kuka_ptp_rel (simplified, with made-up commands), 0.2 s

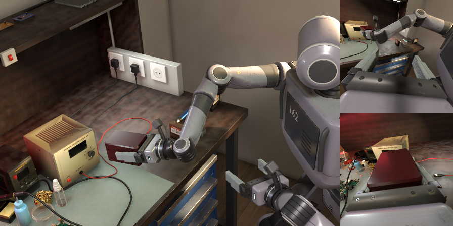R joints 101 0 -121 65 -146 87 111, 677 -131 141, 82 -54 -18, -55 -83 1, 85. L joints 18 58 -3 131 -63 51 -37, 370 151 205, 27 -95 -15, -96 -27 -5, 94. Torso joints 304. Camera 676 1004 1001, -11 -83 -55, -98 18 -8

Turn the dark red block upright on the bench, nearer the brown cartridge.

R: PTP_REL {A1 1.04, A2 2.67, A3 2.81, A4 3.12, A5 4.16, A6 -0.37, A7 -2.30}
R: GRIP(66.0)
